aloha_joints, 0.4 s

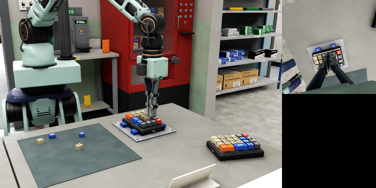R joints -22 46 15 82 -14 53 -57, 521 307 57, 1 0 -100, 99 14 1, 0. Torso joints 371. Camera 1341 -91 385, -88 38 -28, 40 92 0
[-0.390, 0.808, 0.262, 1.436, -0.240, 0.921, -0.998, 0.00, 0.371]

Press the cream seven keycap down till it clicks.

[-0.389, 0.813, 0.263, 1.427, -0.237, 0.935, -1.002, 0.00, 0.371]
